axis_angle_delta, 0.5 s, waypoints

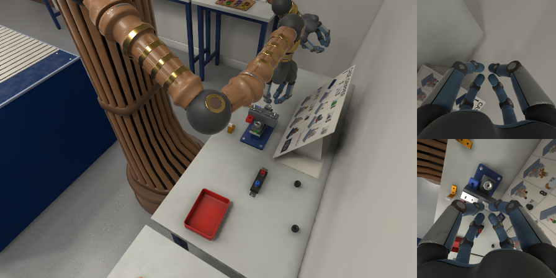R 564 57 196, 1 0 -100, 93 -36 1, 20, tips 0 -20 179, 20 0 179, 0 20 179, -20 0 179. L 674 459 239, 75 27 -60, -11 95 29, 19, tips 0 19 179, 20 0 179, 0 -19 179, -19 0 179. Base. Camera 654 -721 845, -27 57 -78, 90 43 0

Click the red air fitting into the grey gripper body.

right position: 0.0 -0.1 0.0; rotation: -0.21 0.16 0.96 0.8; gripper: 2.3; thumb: 0.0 -0.2 0.1; index: 0.4 0.0 0.2; middle: 0.0 0.2 0.1; ring: -0.4 0.0 0.1
left position: 0.0 0.0 -0.1; thumb: 0.0 0.1 0.0; index: 0.0 0.1 0.0; middle: 0.0 0.0 0.0; ring: 0.0 0.0 0.0
base: 0.0 0.0 0.0
